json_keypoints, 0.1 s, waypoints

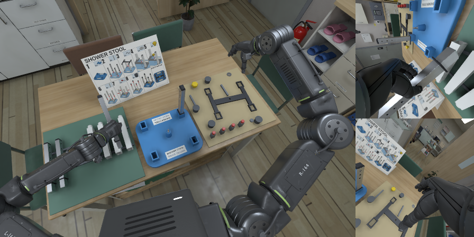R 595 -400 1149, 0 0 -100, 99 16 0, 81, tips 13 -10 103, 18 89 104, 3 90 105, -11 90 102, -24 88 86. L 540 162 932, 71 25 -66, -23 97 12, 15, tips 13 -26 104, 20 -54 105, 5 -54 105, -8 -35 47, -19 -35 43. Base. Camera 130 -31 1683, 45 -13 -88, -24 -97 2
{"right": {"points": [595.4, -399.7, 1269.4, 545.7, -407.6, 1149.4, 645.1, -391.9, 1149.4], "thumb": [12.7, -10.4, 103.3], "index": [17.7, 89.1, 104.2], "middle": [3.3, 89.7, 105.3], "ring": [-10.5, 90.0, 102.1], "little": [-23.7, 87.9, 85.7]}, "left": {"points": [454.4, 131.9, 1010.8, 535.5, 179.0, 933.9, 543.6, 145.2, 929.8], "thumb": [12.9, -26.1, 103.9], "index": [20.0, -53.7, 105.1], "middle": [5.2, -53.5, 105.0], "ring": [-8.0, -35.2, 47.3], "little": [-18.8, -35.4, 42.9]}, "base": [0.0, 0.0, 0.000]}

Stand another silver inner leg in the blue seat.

{"right": {"points": [595.2, -399.2, 1269.0, 545.8, -408.2, 1149.0, 645.0, -391.8, 1149.1], "thumb": [12.5, -10.3, 103.3], "index": [17.8, 89.0, 104.3], "middle": [3.3, 89.6, 105.3], "ring": [-10.6, 89.9, 102.2], "little": [-23.7, 87.8, 85.8]}, "left": {"points": [448.1, 59.7, 989.2, 555.3, 92.9, 945.6, 559.2, 73.0, 944.8], "thumb": [14.0, -42.2, 98.1], "index": [18.8, -47.2, 103.3], "middle": [4.4, -45.2, 101.6], "ring": [-8.2, -34.1, 48.3], "little": [-18.0, -34.9, 43.2]}, "base": [0.1, -0.1, 0.000]}
